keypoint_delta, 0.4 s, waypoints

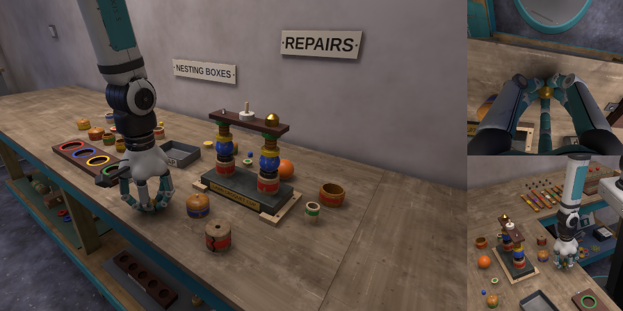R -193 370 481, 0 100 0, -13 0 99, 21, tips 0 -17 146, 17 -6 146, 12 16 146, -11 16 146, -17 -5 146. Base. Camera 387, 0 45 89, 100 1 0

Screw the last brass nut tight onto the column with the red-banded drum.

R507431504505501517494501484t500516491i479507487m486481486r513481486l521506487 B500500500
